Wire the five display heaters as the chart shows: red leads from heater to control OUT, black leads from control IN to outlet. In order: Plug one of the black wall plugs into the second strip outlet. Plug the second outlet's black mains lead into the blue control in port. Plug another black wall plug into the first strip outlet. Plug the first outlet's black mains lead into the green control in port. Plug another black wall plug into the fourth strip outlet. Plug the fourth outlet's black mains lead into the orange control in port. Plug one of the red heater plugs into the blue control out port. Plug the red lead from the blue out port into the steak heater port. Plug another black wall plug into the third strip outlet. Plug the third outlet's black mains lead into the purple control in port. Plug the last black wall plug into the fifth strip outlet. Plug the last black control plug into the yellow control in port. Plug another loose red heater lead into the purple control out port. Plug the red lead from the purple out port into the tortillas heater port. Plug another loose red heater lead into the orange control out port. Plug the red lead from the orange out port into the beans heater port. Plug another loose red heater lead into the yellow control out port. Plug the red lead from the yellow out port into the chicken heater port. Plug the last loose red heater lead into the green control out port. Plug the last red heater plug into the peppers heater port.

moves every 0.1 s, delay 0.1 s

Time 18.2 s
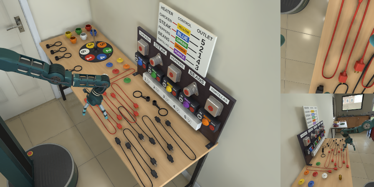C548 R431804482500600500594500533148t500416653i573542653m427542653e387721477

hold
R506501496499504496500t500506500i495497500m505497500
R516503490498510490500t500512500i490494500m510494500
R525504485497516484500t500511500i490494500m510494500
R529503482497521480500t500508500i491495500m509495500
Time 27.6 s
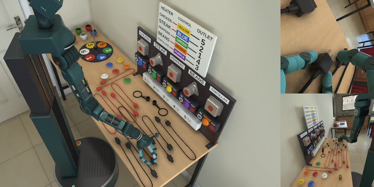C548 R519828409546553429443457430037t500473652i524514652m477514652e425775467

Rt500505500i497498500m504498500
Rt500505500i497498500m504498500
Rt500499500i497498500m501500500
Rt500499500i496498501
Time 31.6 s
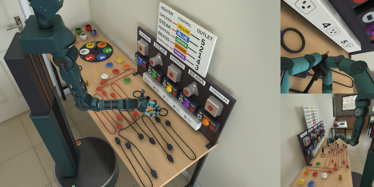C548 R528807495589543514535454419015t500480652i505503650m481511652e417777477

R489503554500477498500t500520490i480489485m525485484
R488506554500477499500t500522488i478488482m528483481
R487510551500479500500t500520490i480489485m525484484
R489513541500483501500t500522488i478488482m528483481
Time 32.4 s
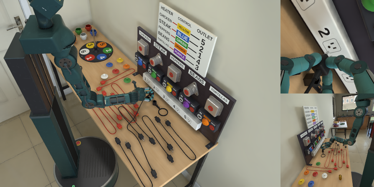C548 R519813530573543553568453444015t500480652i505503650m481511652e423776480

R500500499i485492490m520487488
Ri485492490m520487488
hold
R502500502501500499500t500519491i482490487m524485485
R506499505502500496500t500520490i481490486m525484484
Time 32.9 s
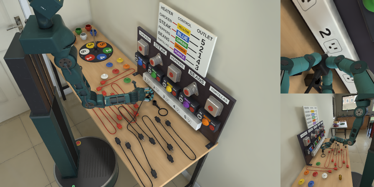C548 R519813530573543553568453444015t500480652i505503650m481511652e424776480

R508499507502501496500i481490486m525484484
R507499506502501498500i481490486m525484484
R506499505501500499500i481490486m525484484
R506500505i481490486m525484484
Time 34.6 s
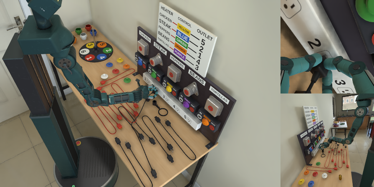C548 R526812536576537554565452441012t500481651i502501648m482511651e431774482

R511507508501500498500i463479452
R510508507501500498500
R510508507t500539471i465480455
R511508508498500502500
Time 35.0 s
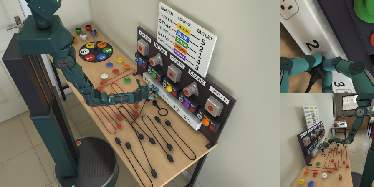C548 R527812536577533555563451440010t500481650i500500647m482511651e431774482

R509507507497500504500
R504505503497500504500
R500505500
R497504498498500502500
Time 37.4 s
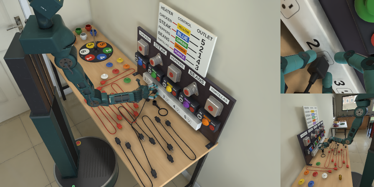C548 R527812536576537554565452441037t500471652i521512652m476514653e430774482

R488506491500500502500
R485507488501500502500
R485507489501500502500t500502500i499500500m502499500
R491504494t500503499i496498498m504498498
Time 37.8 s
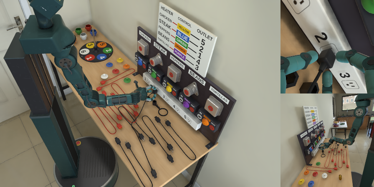C548 R522814532575538554566454441036t500473652i522513652m477513653e426775481

Rt500501500i499500500m501499500
Rt500502499i497498499m503498499
Rt500501501i500500501m500500501
Rt500506501i495497501m505497501
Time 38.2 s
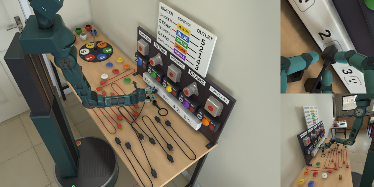C548 R520815531575539554566454441030t500476652i519511652m480512652e424775480

R500500500t500510501i492496501m508495501
Rt500503499i495497498m505497498
Rt500502500i498499500m502499500
Rt500502499i498499499m502499499
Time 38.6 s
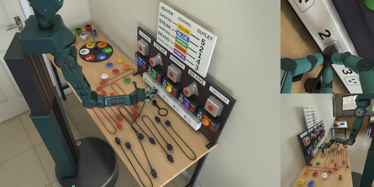C548 R520815531575539554566454441017t500482652i514508652m486508652e424775480

Rt500506498i494497498m506497498
Rt500506498i493496497m508496497
hold
Rt500503499i494497498
R501501501t500504498i493496497m506496497
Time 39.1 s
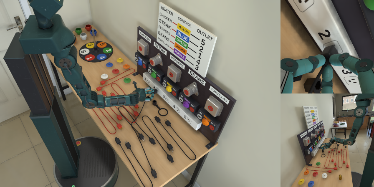C548 R520815531575538554566454441009t500487651i512507651m489506651e424775480

R505500503t500505498i492495496m507496496
R509500506t500506497i491495495m508495495
R511500508
R512500509t500505498i494497498m507496497
R513501510t500502499i498499499m504498499
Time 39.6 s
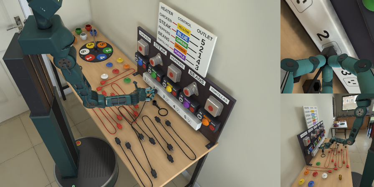C548 R521814532575539554566454441006t500488651i509505649m490506650e426775480

R514501510
hold
R510501509
R510500508
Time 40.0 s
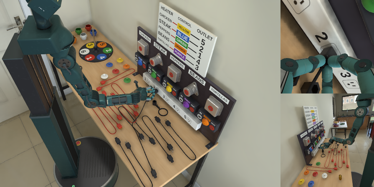C548 R522814533575539554566454441006t500487651i509505649m490506649e427775481

hold
R509500506
R507501505
hold
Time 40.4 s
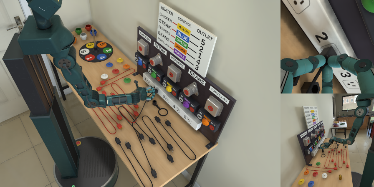C548 R522814533575539554566455441006t500487651i509505649m490506649e427775481

hold
R502500502t500501500i499499500m502499500
R498497498500500500500t500501500i499500500m501500500
R494491496t500499500i502501500m499500499
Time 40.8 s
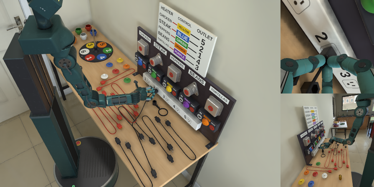C548 R522813532575539554566454441006t500487651i508505649m490506650e426775480

R490484493t500498499i503502500m499501499
R487480490t500494500i506504501m494503501
R486480490t500488501i512507502m488507502
R492488494t500488502i512507503m489507503
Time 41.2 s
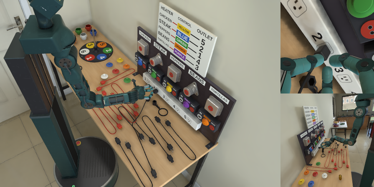C548 R517806529575539554566454441019t500481651i514508650m484509650e420776479

Ri509505502m492505502
R501500501i505503501
Rt500498500m498501500
R500499497501501500500
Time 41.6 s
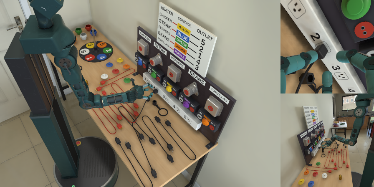C548 R517805529575539554566454441037t500473652i523513652m477513652e420776479

R504495484502506502500
R508491469502512504500
R510493456502518506500
R511498448501521507500
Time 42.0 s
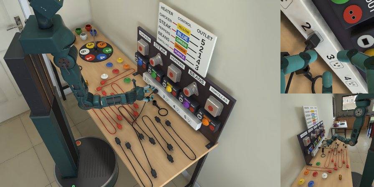C548 R520802516580542542558460430039t500472652i524514652m476514652e418776478

R511502444500523508500
R511505444499524508500
R510507444499524507500
R510509444499524507500
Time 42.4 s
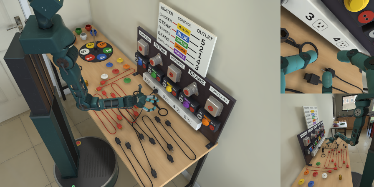C548 R524804495584551517539464415039t500472652i524514652m476514652e417777476

R509510444499524507500
R508510444498524506500
R506509444498524506500
R504509444499524505500
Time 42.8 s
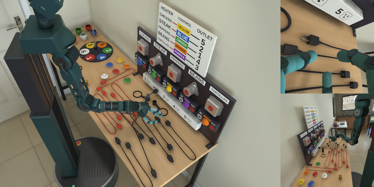C548 R528808469580559487511465407039t500472652i524514652m476514652e419776475

R503508444499524504500
R502508444498524504500
R502507444498524503500
R500507443499524502500
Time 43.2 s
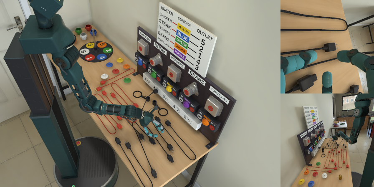C548 R529813441565563457476463410039t500472652i524514652m476514652e425775471

R499507443499524502500
R497507443499524501500
R495507443498524500500
R493507445499523500500
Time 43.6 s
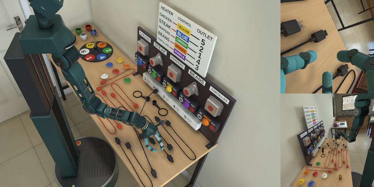C548 R527816416544563437447462424039t500472652i524514652m476514652e432773466

R494506454499519500500
R494506466499514500500
R496504483500507500500
R498501495
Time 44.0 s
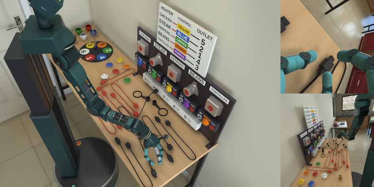C548 R524818401530563428432461437039t500472652i524514652m476514652e436771462

hold
hold
hold
R496505492500501500500
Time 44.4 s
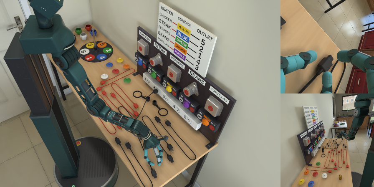C548 R524818401530563428432461437039t500472652i524514652m476514652e437770462

R491509483
R489510479500502500500
R489511480
R493516488499501500500
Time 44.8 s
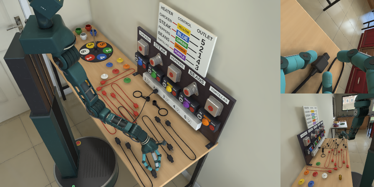C548 R521821394529563428431461439039t500472652i524514652m476514652e436770460

R497520496
R500517501
R501511501
hold
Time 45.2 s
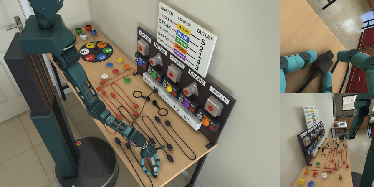C548 R520828392528562427430461440038t500473652i524514652m476514652e437769458

Rt500498501
R499503500501500501500m499501500
Rt500500501i498499500m501499500
Rt500503501i497498501m503498501
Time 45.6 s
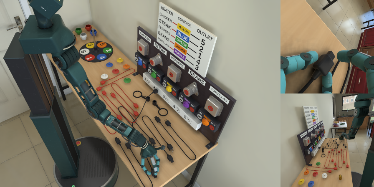C548 R520829392528562427430461440038t500474652i524514652m476514652e437769458

hold
Rt500504500i496498500m504498500
Rt500504501i495497500m505497500
Rt500499501i495497500m501500500
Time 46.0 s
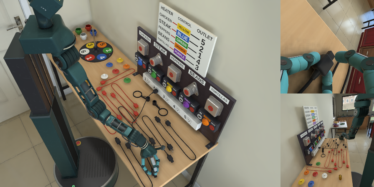C548 R520829392528563427431461439030t500478652i520512653m479512653e437769458

Rt500498500i495497500
Ri495497499
Ri495497500
Ri495497500
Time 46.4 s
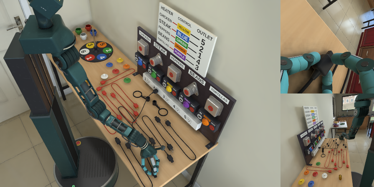C548 R519829392528563427430461440025t500477652i514508652m479512653e437769458

Ri496497500
Ri495497500
Ri495497500
Rt500504499i494497497m506496498
Rt500512495i485491489m517490492
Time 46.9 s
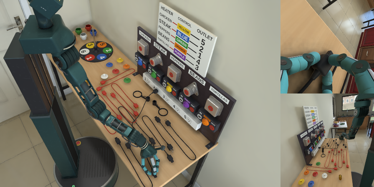C548 R519829391528562427430461440019t500479652i508505652m481511652e437769458

Rt500520491i477487481m525485485
Rt500520490i475486480m526485484
R499497501
R499492501m525485484
R500485500t500517492i479488484m522487487
R500484500t500513494i483490488m518489490
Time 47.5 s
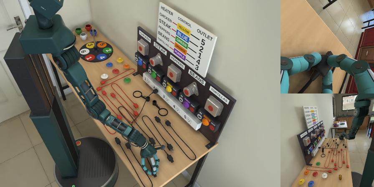C548 R519827392528563427431461439017t500479651i508505652m481511652e437770458

R500489500t500514494i482489487m519488490
Rt500516492i479488484m522487487
Rt500519491i477487482m524486485
Rt500520490i476486481m525485484
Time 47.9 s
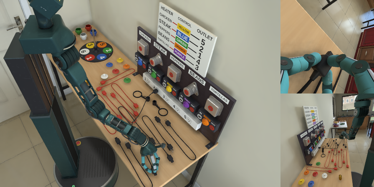C548 R519823392528563427431461439018t500479651i508505652m481511652e436770458

R501499502i475485479m526484483
R504494516499496500500t500521489m527484483
R507489533498492501500i474485478m527484482
R508485547498490502500m527484482
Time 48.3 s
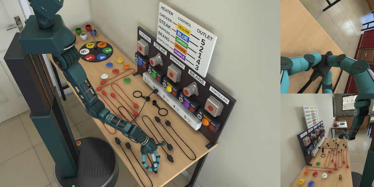C548 R521821398532562428434460436017t500479651i508505652m482511652e434771462

R508482555497488501500t500519491i477486481m524485485
R506482558497487501500t500516493i480488485m520487488
R504482557498487501500t500518491i478487482m523486486
R502484558499487501500t500520490i475485480m526484484
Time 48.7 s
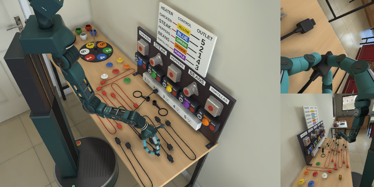C548 R524814420542560432446456428017t500479651i508505652m481511652e429774468

R499486558499487502500t500521488i474485478m527483482
R496489559499487503500t500521489m527483483
R494492560500486503500m527483482
R491495559500486503500m527483482
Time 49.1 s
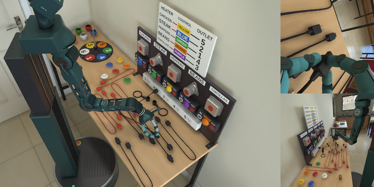C548 R523808445552561440462454420017t500480651i508504652m482511652e422776475

R489496559500486503500m527483482
R486496558501485503500m527483482
R483497558501485504500m526483482
R482497557501484504500m526483482
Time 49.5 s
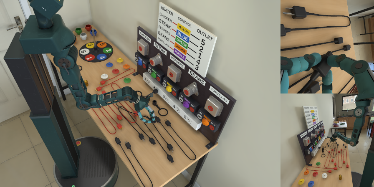C548 R517806474562564454485452413017t500480651i508504652m482511652e415777478

R480497556501484503500m526483482
R477496555501483502500m526483483
R475495554501483502500m526483483
R473493553501483502500m526483483
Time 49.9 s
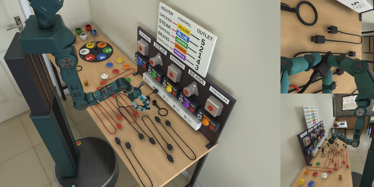C548 R507804498569566471508453412017t500480651i508504652m482511652e409777478

R471493552501482501500i474484478m526483483
R470492551501482501500m526483483
R468491550502482501500m526483483
R466490548503482500500m526483483
